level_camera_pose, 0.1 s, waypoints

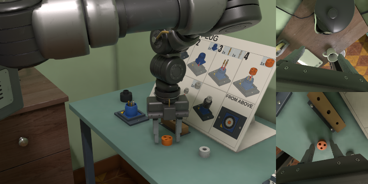R 73 482 809, 0 100 -1, 100 0 6, 50. L -650 226 1140, 0 100 0, 91 0 -42, 110. Base. Camera 502, -1 39 92, 100 2 0
R518621452500600499600500506050 L338556535500600500591500458110 B500500500

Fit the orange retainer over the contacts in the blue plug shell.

R518620452500600500600500506050
